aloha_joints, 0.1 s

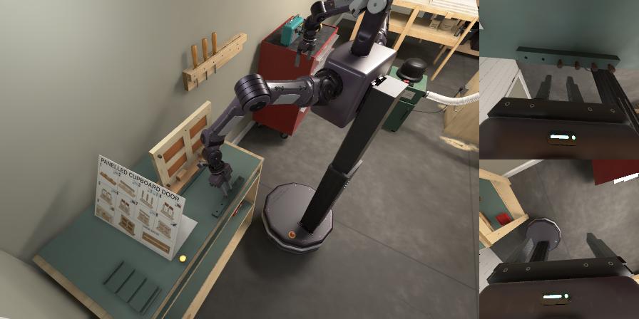R joints -32 132 34 117 -67 28 147, 430 -276 330, 0 0 -100, 0 -100 0, 110. L joints -31 114 -32 95 -43 25 -67, 187 566 102, -35 -9 -93, 25 -97 0, 30. Torso joints 856. Base. Camera -257 997 1050, 43 -48 -76, -71 -70 5
[-0.548, 1.986, -0.558, 1.665, -0.759, 0.428, -1.171, 0.27, -0.559, 2.309, 0.587, 2.048, -1.168, 0.482, 2.562, 1.00, 0.856, 0.000, 0.000, 0.000]

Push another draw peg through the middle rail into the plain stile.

[-0.565, 1.976, -0.542, 1.656, -0.761, 0.423, -1.173, 0.27, -0.559, 2.310, 0.587, 2.048, -1.168, 0.482, 2.562, 1.00, 0.856, 0.000, 0.000, 0.000]
